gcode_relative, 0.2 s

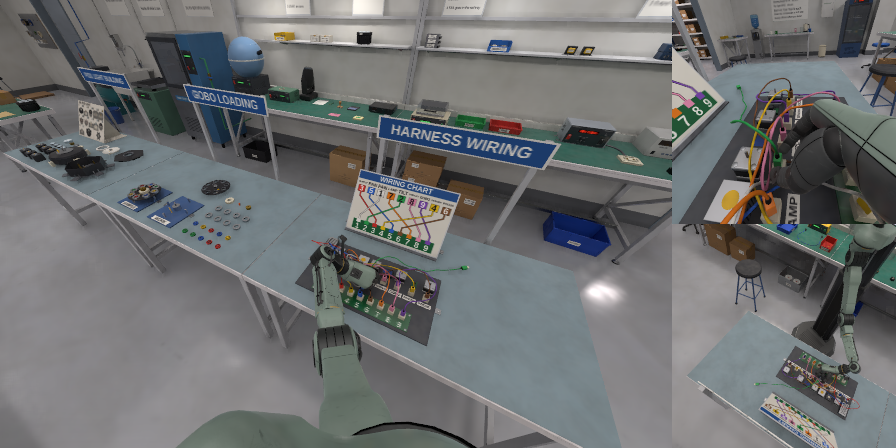R 610 384 843, 62 9 -78, 16 -99 1, 12, tips 19 34 149, 21 79 150, 8 52 87, -14 49 78. Base. Head 46 42. Camera 88 60 1660, 52 53 -67, 72 -70 0

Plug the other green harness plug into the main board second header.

G91 G1 X-1.4 Y0.0 Z2.0 A0.0 B0.0 C0.0 S12.0
M100 (ring) 0.0 -1.0 1.2
